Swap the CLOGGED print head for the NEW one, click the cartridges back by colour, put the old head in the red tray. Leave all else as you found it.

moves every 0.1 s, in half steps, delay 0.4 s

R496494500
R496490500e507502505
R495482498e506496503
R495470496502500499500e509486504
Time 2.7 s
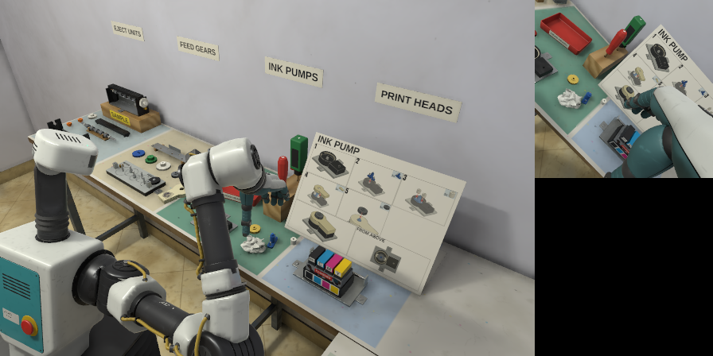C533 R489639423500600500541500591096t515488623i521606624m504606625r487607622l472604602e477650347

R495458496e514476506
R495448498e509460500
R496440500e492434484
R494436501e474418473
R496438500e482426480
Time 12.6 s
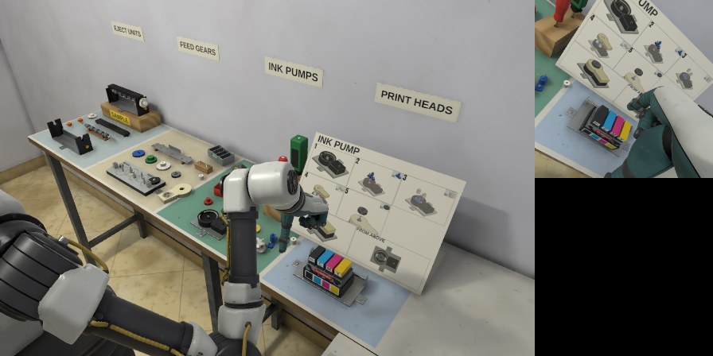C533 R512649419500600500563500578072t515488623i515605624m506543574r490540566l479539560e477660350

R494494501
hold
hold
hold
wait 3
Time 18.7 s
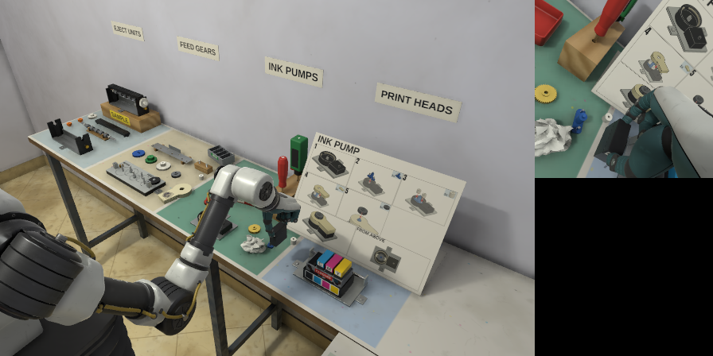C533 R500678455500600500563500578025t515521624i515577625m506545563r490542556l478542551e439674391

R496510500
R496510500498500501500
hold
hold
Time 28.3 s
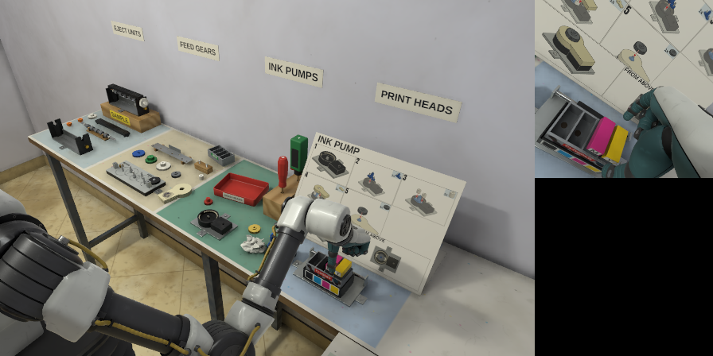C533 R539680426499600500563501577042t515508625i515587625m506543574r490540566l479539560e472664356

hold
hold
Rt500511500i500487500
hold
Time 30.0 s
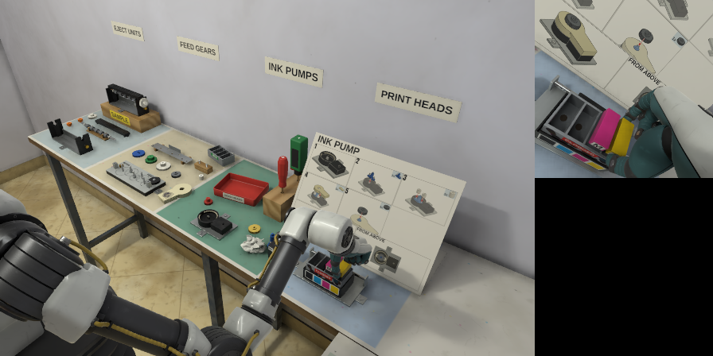C533 R540683426499600500563501577024t515521624i515576625m506543569r490540562l479540556e472665356

R592474455m500501497r500501498l500501498
R602492450
R601508448
R583536456m500501499r500501499l500501499
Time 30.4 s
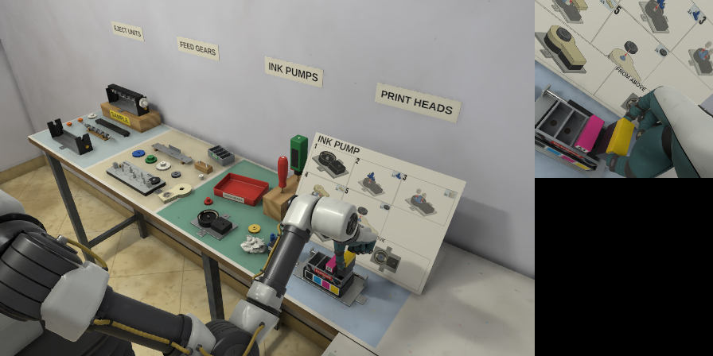C533 R544672423500600500563500577024t515521624i515577625m506543566r490541559l479540553e478658356

R555570471
R525586487
R506580494
R498556496
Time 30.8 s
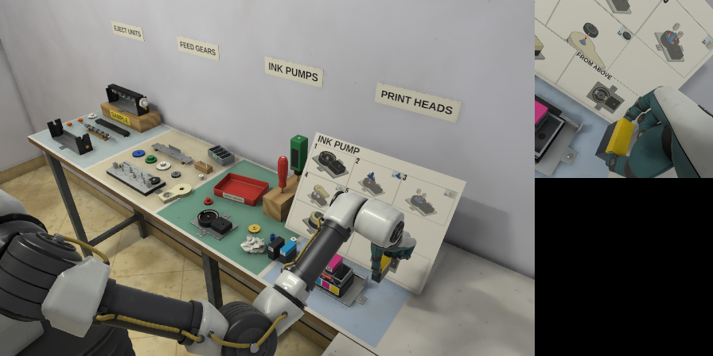C533 R565672414499600500563501577025t516521624i515576625m506544563r490541557l478541552e485648359

R496534500
R496516500
R496506500
hold
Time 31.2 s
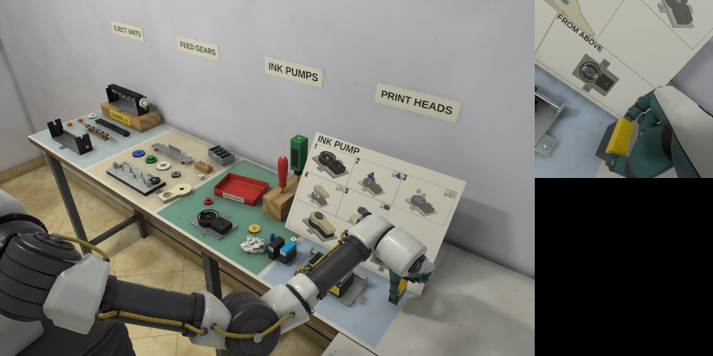C533 R570687411499600500563501577025t516521624i515576625m506545563r490542556l478542551e483649361

R496496500
hold
Rt503532489i505464488r500501499
Rt501511498i501487498r500501500
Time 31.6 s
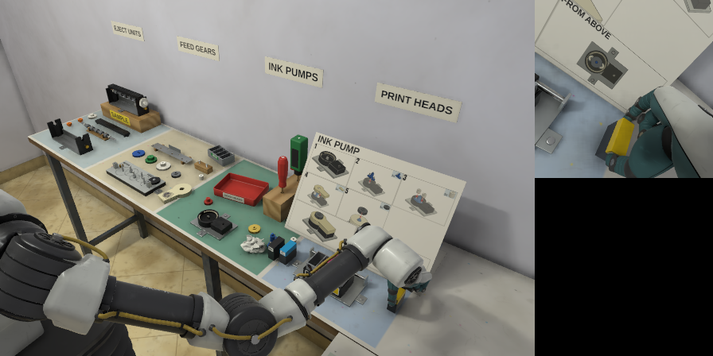C533 R570691411500600500563500577025t516521624i515576625m506545563r490542556l478542551e483650361

Rt500499500i498501500r500499500
Rt502497500i494504500r500499500
Rt501496500i498505500
Rt500485499i498513499m500499505r500499504l501498502
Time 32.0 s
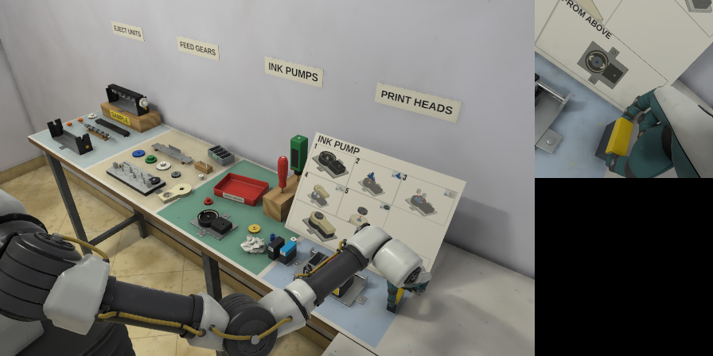C533 R570691412500600500563500577026t514520624i523576626m506545563r490543556l478542551e483650361

Rt499488500i498511500m500498507l500499503
Rt499493500i499504500m500499508r500499508l500499504
R497492499i500497500m500500506l500499503
R497478499t500502500m500500505l501497504
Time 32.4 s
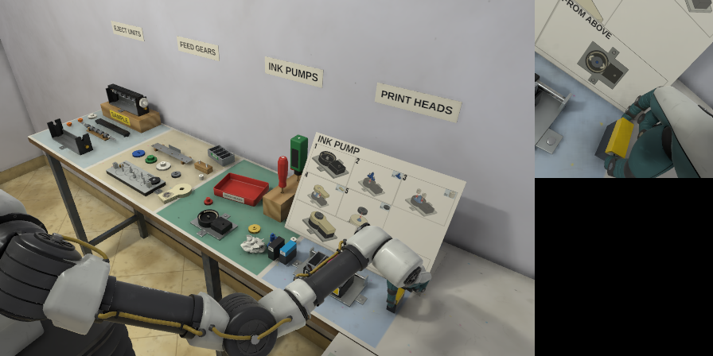C533 R570691412500600500563500577032t516516624i516581626m506545563r490542556l478542551e483650361

R496456500r500500502l501498503
R487428505
R474410511l500500501
R446420527l500500501
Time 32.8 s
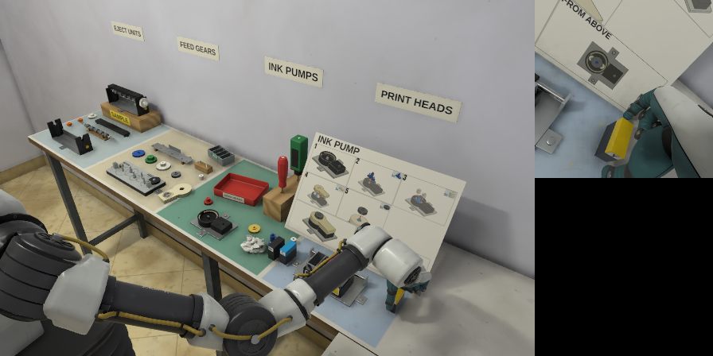C533 R570690412500600500563500577043t515507624i515586625m506544573r490540565l478539556e483650361

R417444540
R397472553500500500500l500501501
R391488556
R391502558
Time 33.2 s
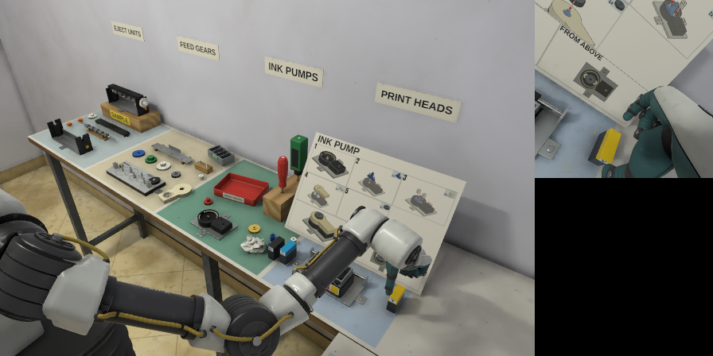C533 R566676414500600500563500577042t515507624i515586625m506543574r490540566l479538558e483649359

R397510553
R421528540
R451544524
R479546511
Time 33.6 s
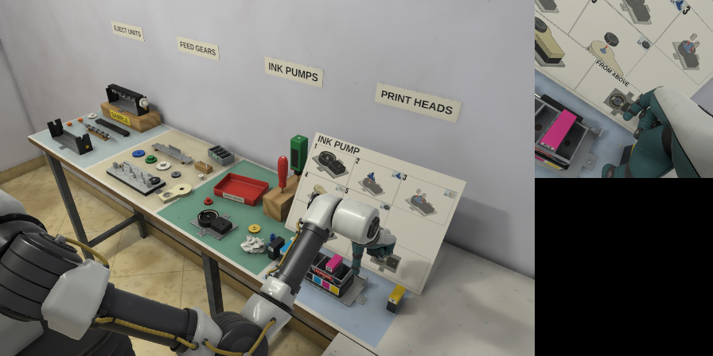C533 R546673424501600500564500577042t515508624i515586625m506543574r490540566l478539559e477659357

R492534502
R497516499
hold
hold
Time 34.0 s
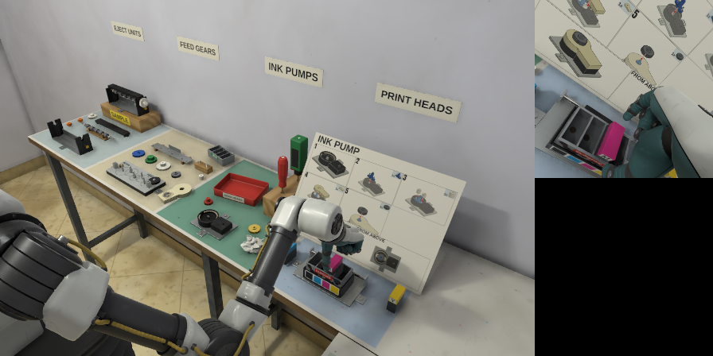C533 R535681430500600500564500577042t515508624i515586625m506543574r490540566l479539559e469667360

hold
Rt500512500i500488500
hold
Rt500511500i500488500
Rt500509500i500501500
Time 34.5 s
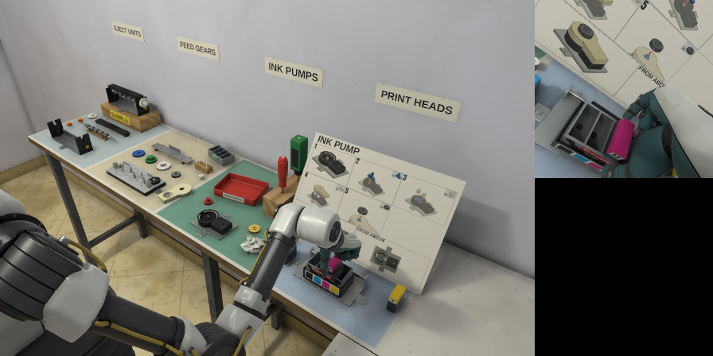C533 R535683430500600500563500577042t515508624i515586625m506543574r490540566l479539559e468668359

Rt500504499i501492499
Rt502521495i503475494m500500497r500500498l500500498
Rt503535488i505459486r500500497l501500497
Rt504540485i506456482m500500497
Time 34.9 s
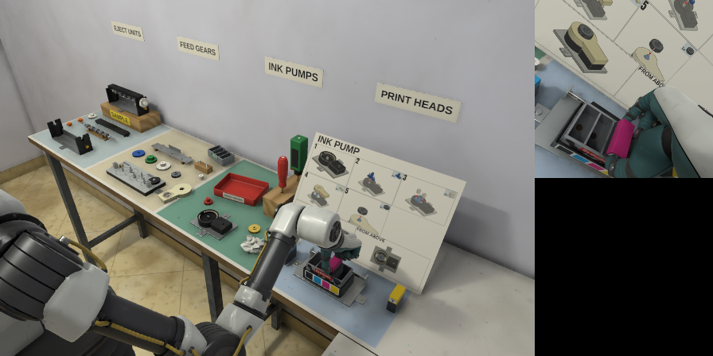C533 R535683430500600500563500577028t515518625i515578626m506543574r490540566l479539559e468668359

R497490499t504542484i505455481m500500497r500500497l501501497
R496480500m500500497r500500497
R496466500i505455481m500500497l500500498
R497450499m500500497r500500497l500500498
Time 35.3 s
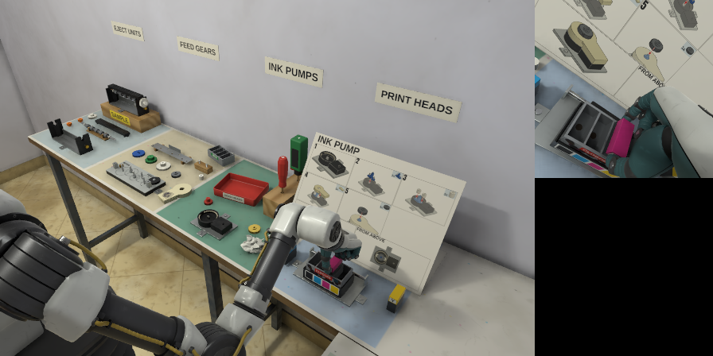C533 R535683430500600500564500577025t516520624i518576626m506543571r491540563l479539557e468668359

R510440493
R534442482m500500497r499501497l500501498
R564452471
R587470460m500500497l500501498
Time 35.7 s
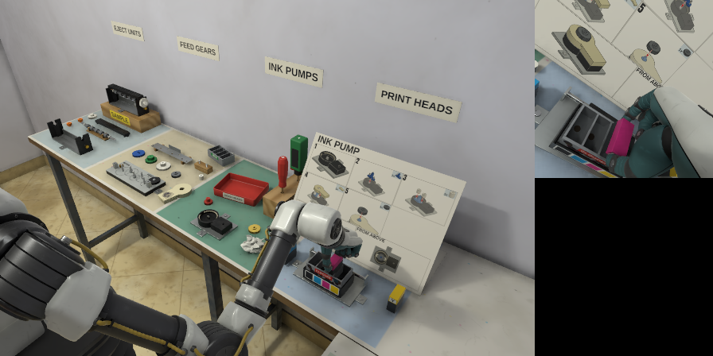C533 R535678430500600500564500577025t515520624i516576625m506544568r491540560l479540554e470666360

R598494454
R597514453m500501498r500501499l500501499
R579540460
R549572476
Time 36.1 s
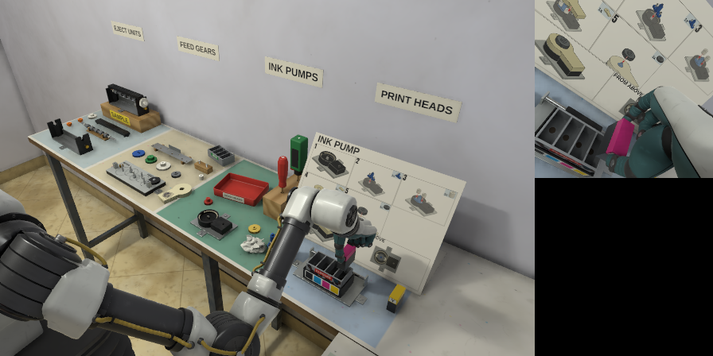C533 R543670426500600500563500577025t515520624i516576625m506544565r490541557l479541552e475661360

R519584490t505542483m500501500r500502499
R503578496
R497552499
R496534500
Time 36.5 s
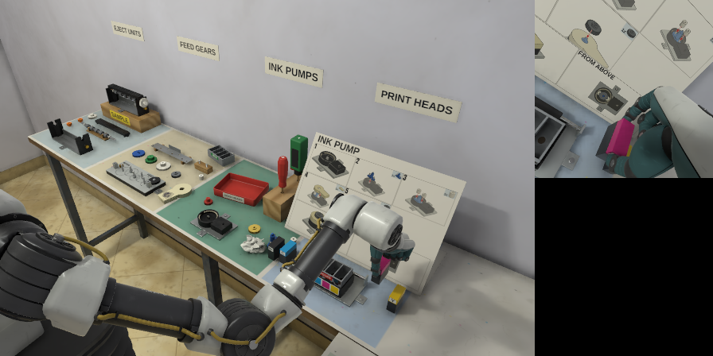C533 R562678418499600500563500577025t515520624i516576625m506545563r490542556l478542551e482652360

R496516500
hold
hold
hold
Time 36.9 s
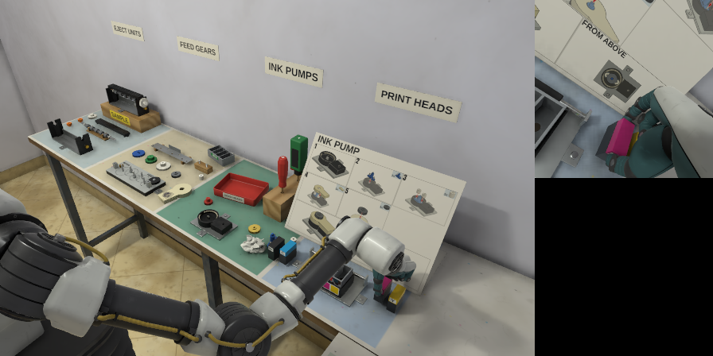C533 R563690417500600500563500577025t516520624i516576625m506545563r490543556l478542551e480655360

Rt502522494i502475494
Rt500499500i500499500
Rt500498500i500502500
Rt500497500i501505500
Rt500488500i500510500m500499503r500499502l500499501
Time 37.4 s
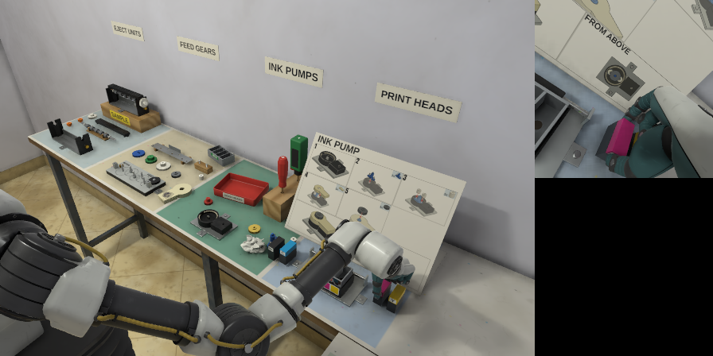C533 R563691417500600500563500577025t516520624i516576625m506545563r490543556l478542551e479655360

Rt500482500i500516500m500499506r500496504l500500503
Rt500488500i500509500r500499505l500499504
Rt500496500i500502500m500500506r500499503l501497504
R497488499m500500505r500501504l501498505
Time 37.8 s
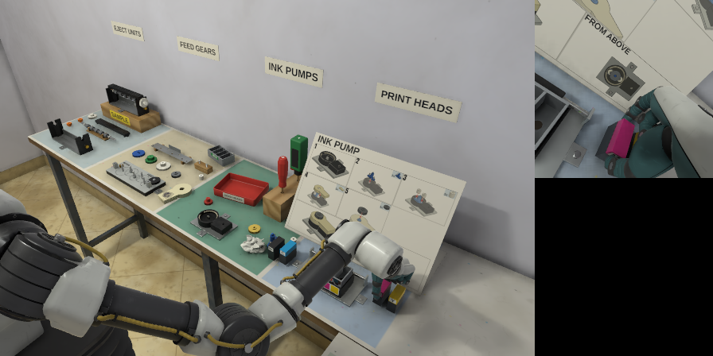C533 R563691417500600500563500577031t516517624i516580625m506545563r490543556l478542551e479655360

R497472499t499502500m500499505
R492450502r500501503
R483428507r500500502l500500502
R461428516
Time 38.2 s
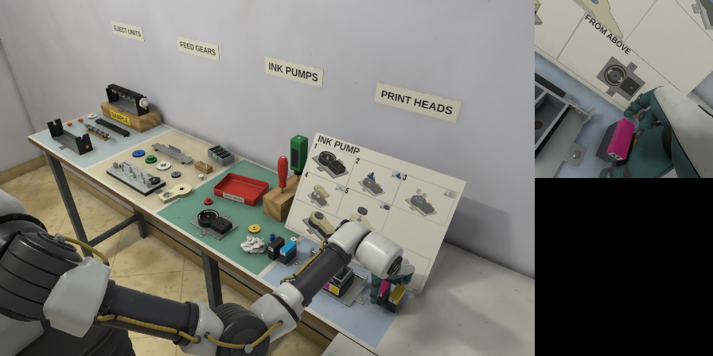C533 R563691417500600500563500577049t516503624i515590626m506544570r490541561l478539556e479655360

R435444530r500499501
R411470541r500499501
R400486547
R400500547
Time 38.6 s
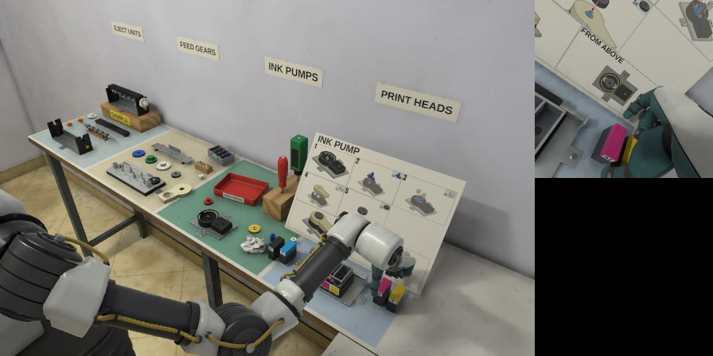C533 R561682418500600500564500577047t515504624i515590626m506543574r490541564l479539559e480654359

R405516546r500500501
R424534536
R457546521
R481548508
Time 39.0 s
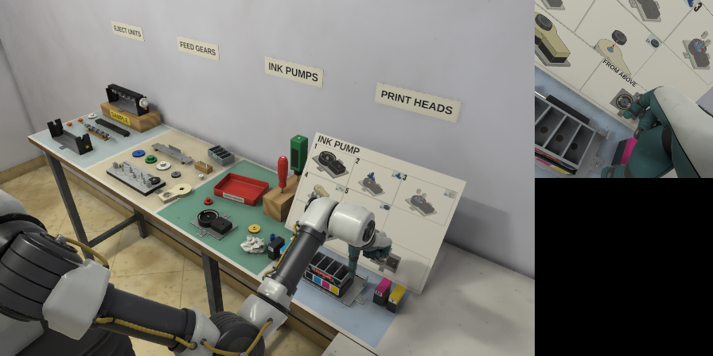C533 R545676426501600500564500577047t515504624i515590626m506543574r490540565l478539560e474662359

R494538501
R497520499
R497508499
hold
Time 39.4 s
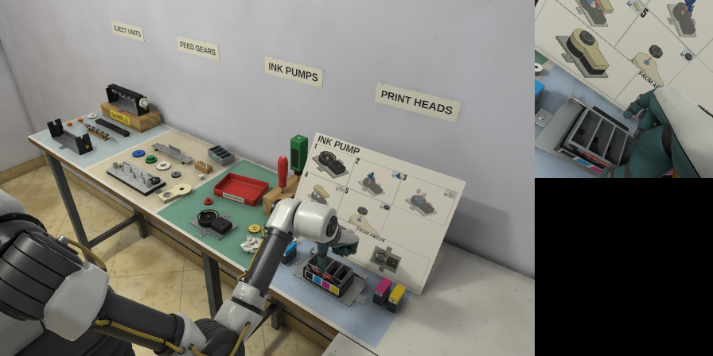C533 R532684432500600500564500577047t515504624i515590626m506543574r490540566l478539560e466669361

hold
hold
Rt500511500i499489500
hold
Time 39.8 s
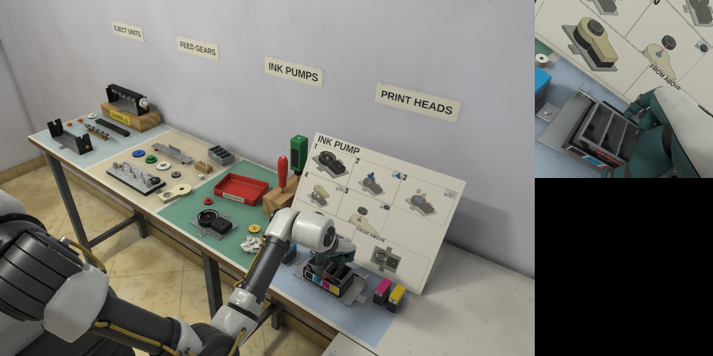C533 R532688432500600500564500577047t515504624i515590626m506543574r490540566l478539560e465670361

Rt500511500i500490500
Rt500509500i500503500
Rt501505499i501492499r500500499
Rt502522496i503473495m500500498r500500497l501500498
Rt503536489i505457487m500500497
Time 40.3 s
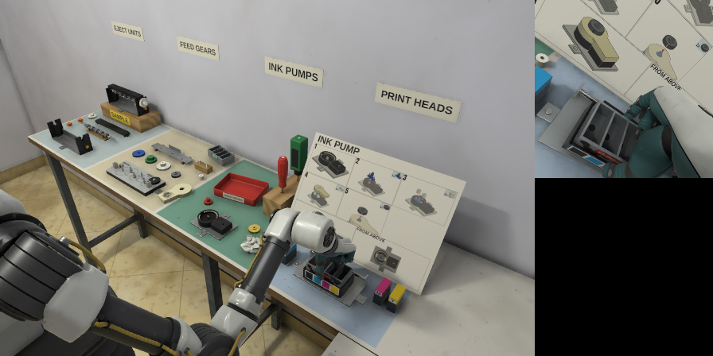C533 R532688432500600500563500577034t515513625i514582626m506543574r490540566l478539560e465670361

Rt504542486i506456484m500500497r500500497l501500497
R497488499t504545484i507454483m500500497r500500497l501500497
R496478497m500500497r500500497
R499458498m500500497r500500497l500500498
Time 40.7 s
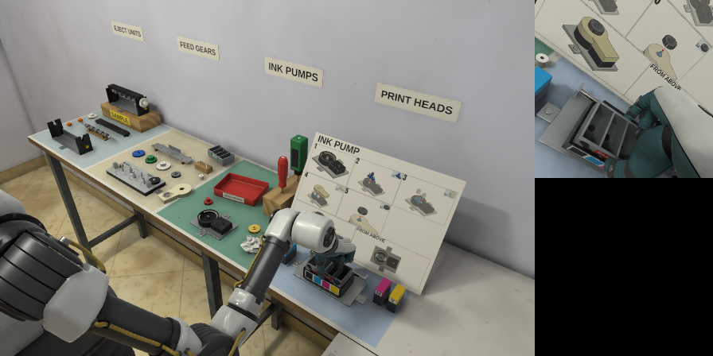C533 R532688432500600500563500577031t515515624i514580625m506543572r490540564l479539558e465670361

R499436498i505453482m500500497r500500497l500500498
R508422482
R523422454t505542485i504452482m500500497r500501497l500501498
R538442427
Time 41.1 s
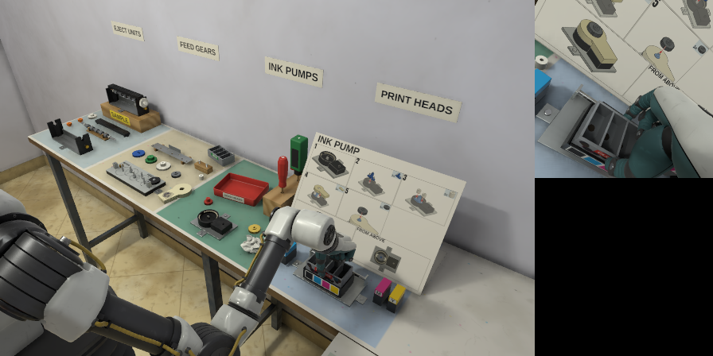C533 R532685431500600500564500577030t515517624i517581625m506543568r490540561l479539555e466669361

R549466410
R551488405t507542484m500501498r499501499l500501499
R552496402
R550508407
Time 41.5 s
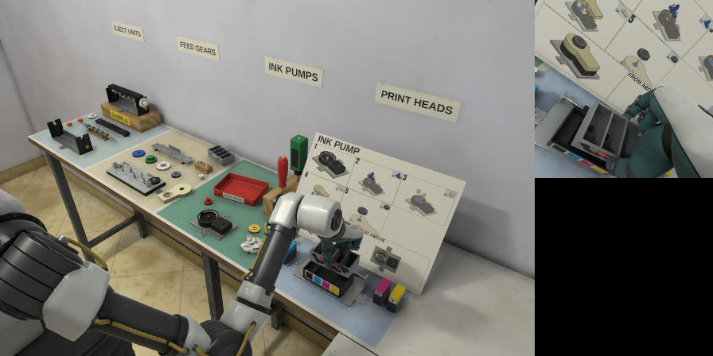C533 R537672424500600500564500577030t514517624i516581625m506543565r491541558l479540553e474662354

R545530415m500501499r500501499l500501499
R534556436
R517578464
R505582488
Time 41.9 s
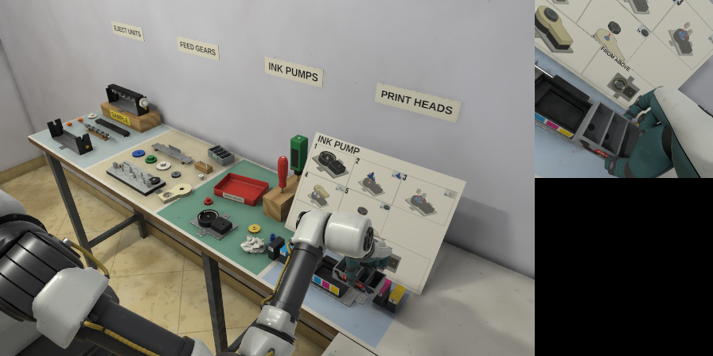C533 R548672406500600500563500577030t516517624i516581625m506544563r490542557l478541552e481649331

R499570498
R498548501
R496526500
R496512500
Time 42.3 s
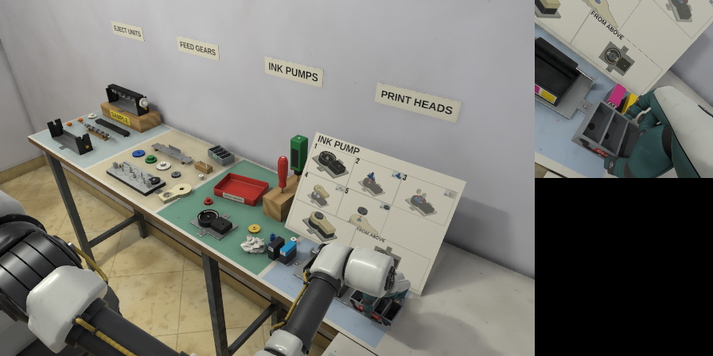C533 R553686397500600500563500577031t517517624i515581625m506545563r490542556l478542551e479648324

hold
hold
R498496501
hold
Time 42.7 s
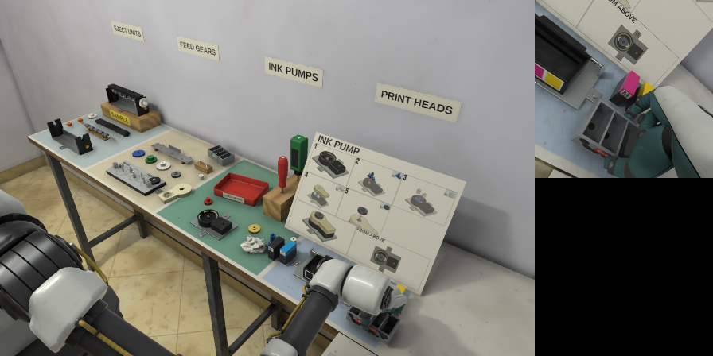C533 R553693397500600500563500577031t517517624i515581625m506545563r490542556l478542551e478652325

Rt502533491i504462490
Rt501511499i501487499
Rt500499500i500501500
Rt500497500i499504500
Rt500496499i500505500
